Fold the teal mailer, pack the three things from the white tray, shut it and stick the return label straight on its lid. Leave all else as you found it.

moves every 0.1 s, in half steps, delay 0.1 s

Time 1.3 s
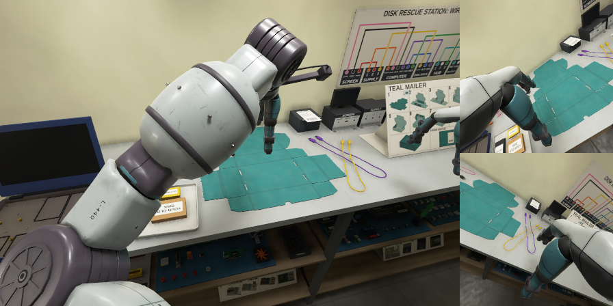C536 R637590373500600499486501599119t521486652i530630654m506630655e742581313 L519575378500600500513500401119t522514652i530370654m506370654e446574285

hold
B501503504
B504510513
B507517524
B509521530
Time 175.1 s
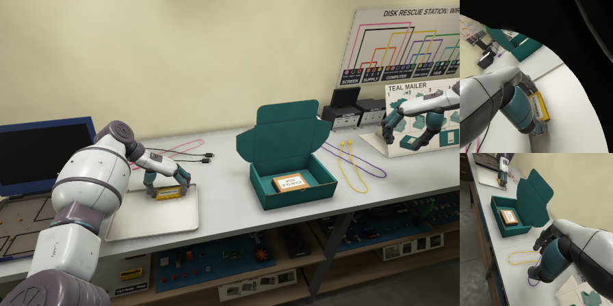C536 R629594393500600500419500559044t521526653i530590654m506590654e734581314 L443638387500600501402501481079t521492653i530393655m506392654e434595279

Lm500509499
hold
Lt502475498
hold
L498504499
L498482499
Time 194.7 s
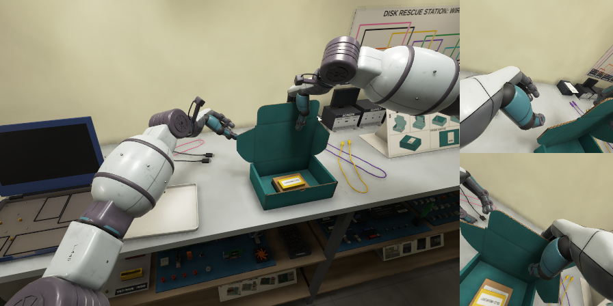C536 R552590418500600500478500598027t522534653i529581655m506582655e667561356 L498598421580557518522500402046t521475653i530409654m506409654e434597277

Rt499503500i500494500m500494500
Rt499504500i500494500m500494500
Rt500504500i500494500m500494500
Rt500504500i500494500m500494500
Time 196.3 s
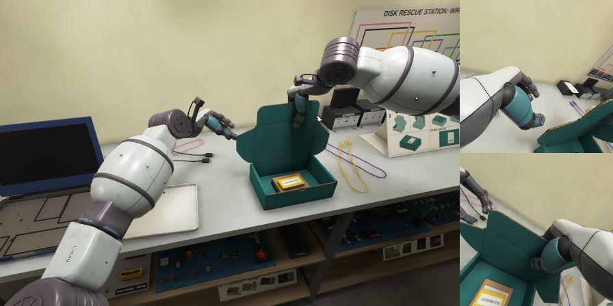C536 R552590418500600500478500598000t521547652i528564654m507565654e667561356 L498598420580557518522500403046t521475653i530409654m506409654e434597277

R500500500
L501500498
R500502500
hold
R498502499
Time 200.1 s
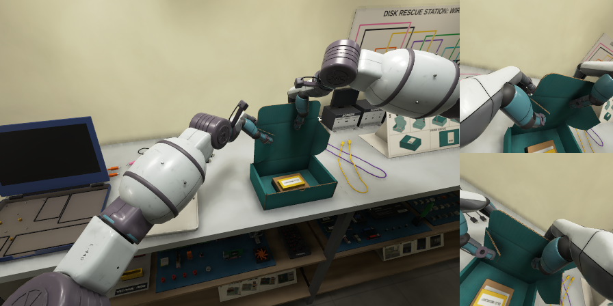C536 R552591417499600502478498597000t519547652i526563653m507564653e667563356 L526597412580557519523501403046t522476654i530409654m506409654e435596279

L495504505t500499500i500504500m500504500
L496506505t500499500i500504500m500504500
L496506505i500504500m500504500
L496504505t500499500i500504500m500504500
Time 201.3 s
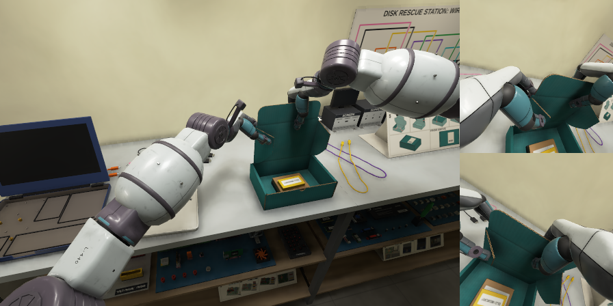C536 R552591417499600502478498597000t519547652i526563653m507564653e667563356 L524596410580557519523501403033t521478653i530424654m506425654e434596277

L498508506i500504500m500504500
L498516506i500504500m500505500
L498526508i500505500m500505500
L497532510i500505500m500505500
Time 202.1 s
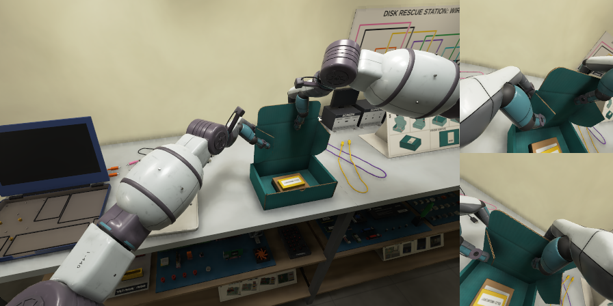C536 R552591417499600502478498597000t519547652i526563653m507564653e667563356 L524601410580557519523501403023t521476653i530433655m506432655e434598277

Lt503471491i499519490m501510494
Lt502479493i499522490m501513494
Lt501482494i500521491m500512495
Lt499493502i502502498m500506495
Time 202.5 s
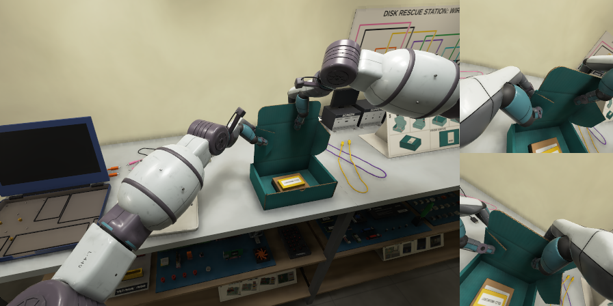C536 R552591417499600502478498597000t520547652i526563653m507564653e667563356 L524601411580557519523501403001t522458650i528436653m507435653e434598277

Lt499487499i501496500m500504496
Li501492501
Li500498499m500508494
Li498504497m501512492
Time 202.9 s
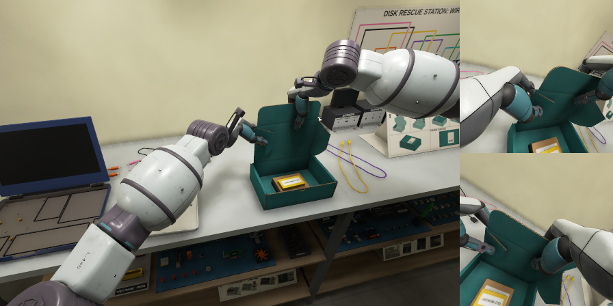C536 R552591417499600502478498598000t519547652i526563653m507564653e667563356 L524601410580557519523501403003t522456653i531432654m506433653e434598276

Lt500489498i498509495m501515491
Lt500488498i499515493
hold
Lm503508494
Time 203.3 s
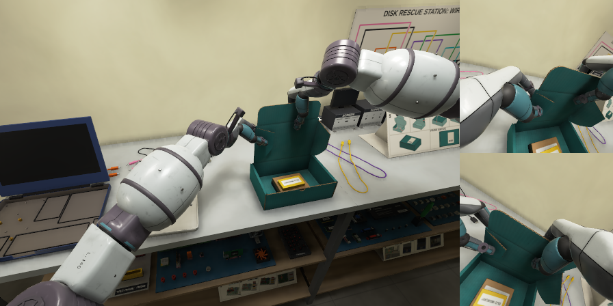C536 R552591417499600502478498597000t519547652i526563653m507564653e667563356 L524601410580557519523501403002t521457654i530434651m504434652e434598276

Li499515493m503511493
Li499515492m503514491
Li498515492
Lt500486497m501514491
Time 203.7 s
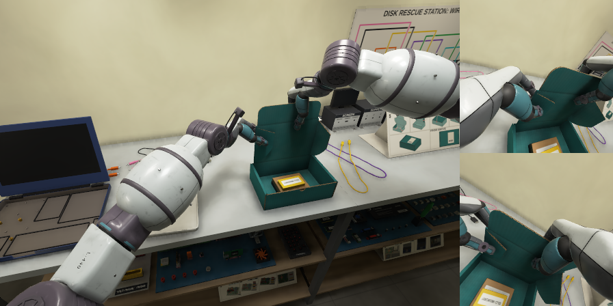C536 R552591417499600502478498597000t519547652i526563653m507564653e667563356 L524601410580557519523500403002t522458654i532436651m507435651e434598276

L501510504i498515492m498514491
L501518504
L501526504
L501534504
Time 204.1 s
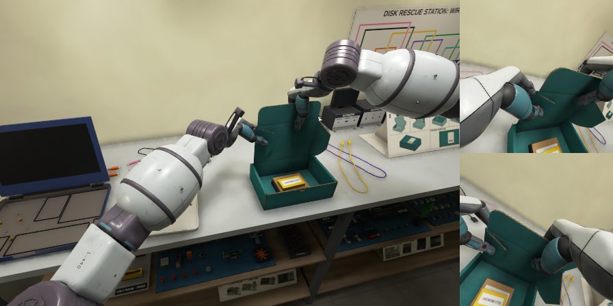C536 R552591417499600502478498597000t519546652i526563653m507564653e667563356 L524601411580557519523501403002t522459655i530437650m505437650e434598276

L501536504
hold
L500534506
L500534506496500501500
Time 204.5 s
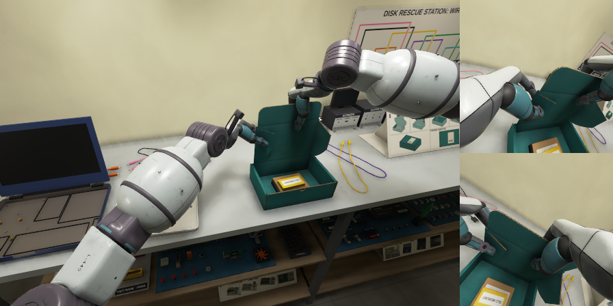C536 R552591416499600502478498597000t519546652i526563653m507563653e667563356 L524601410580557520523502403002t522460655i531438649m504438649e434599276

hold
hold
R497536510t503517494i502489496m500495498
R498528506t500502500i500499500m500499500
R499520504t500499500i500501500m500501500
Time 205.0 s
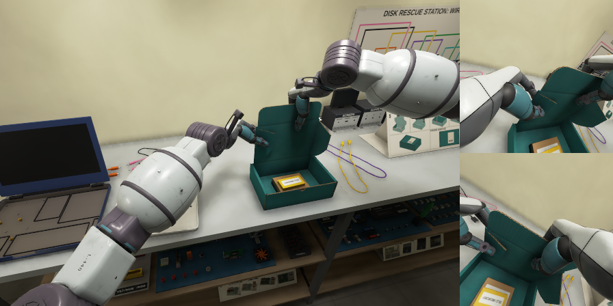C536 R552591416499600501478498597000t519546652i526562653m507563653e667563356 L524602410580557519522501403002t523461656i531439649m504438649e434599276

R499510502
R501490498i500501500m500502500
R497476495t500501499i500501500
R485446494t500497500i499504500m500505500e482464499
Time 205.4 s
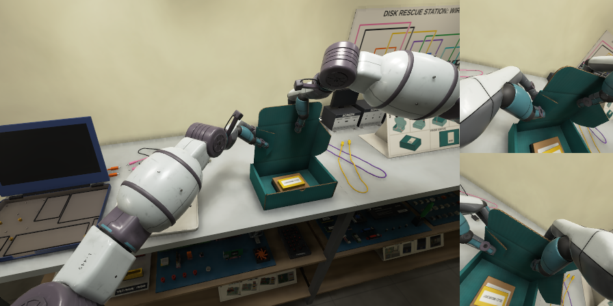C536 R552592416500600500478500598001t519543653i526565653m507565653e667563356 L523603411580557518522500402002t524463656i530442648m505440647e434599276

R469418492t501492500i500514500m500512500e463446500
R459400489t502488500i502518500m500516501e452440499 Le500502500
R458404493t502488500i502515501m499514501e449448498
R453422514t501489500i503512501m499512501e436452499
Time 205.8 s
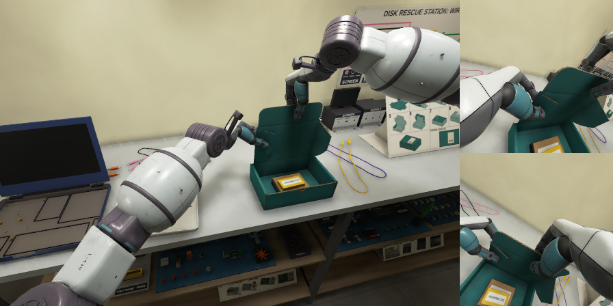C536 R547576413500600501478499597020t520536653i526576653m507577653e661554356 L523603411580557518522500402002t524464656i530442648m505440647e434599276

R444448539t500490501i503510501m499511501
R438482560i502509501m500509501
R442508567m500505500
R465536544t501499500
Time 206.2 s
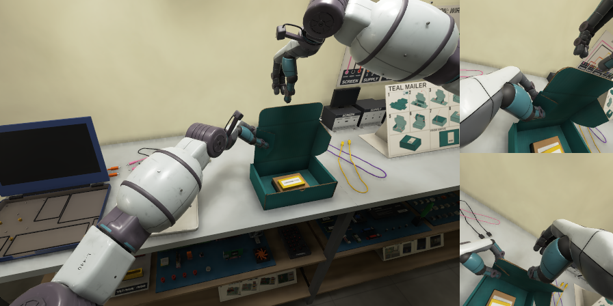C536 R537564419500600500478500598047t521524653i529591655m506591655e646547356 L523603411580557518522501402002t524464656i530442648m505440647e434599276

R489550511e503522505
R506538479e526512503
R512520458
R512514447
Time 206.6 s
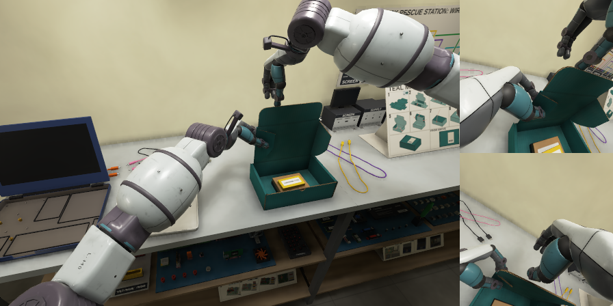C536 R533571422500600500478500598050t522523653i529593655m506593654e643549357 L523603411580557518522500402002t524464656i530442648m505441647e434599276

R512522449
R510536457t500498500 Li499499501m501501498
R508548465t500496500 Li499496502m501501497
R504558476e522520502 Li499494504
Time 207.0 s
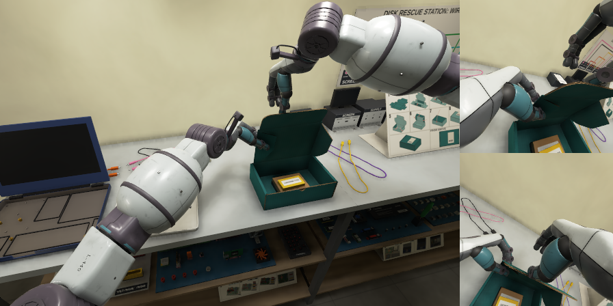C536 R535573411500600501478499598045t522527653i529593655m506593654e650552357 L524603410580557518522500402003t523467657i530445646m505441647e433599276

R503564488t499493501 Li499495503m502505495
R501560496t499493501 Li500499500m502511493
R499552502t499491501 Li501503498
R499536502t499488501
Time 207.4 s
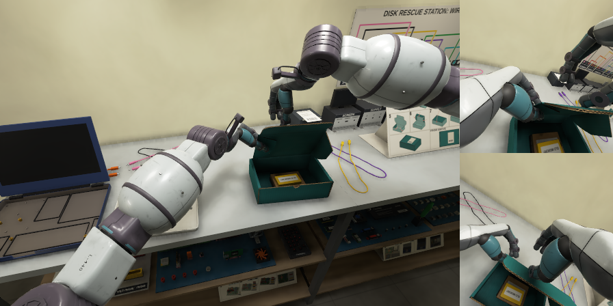C536 R536583407500600501478499598043t522529652i529593655m506593654e654556358 L524605410580557518522501402009t520466656i529439650m506435648e434600276

Rt499485502
Rt499482502
Rt499480502
R498520499t499478502
R498506499t499476502
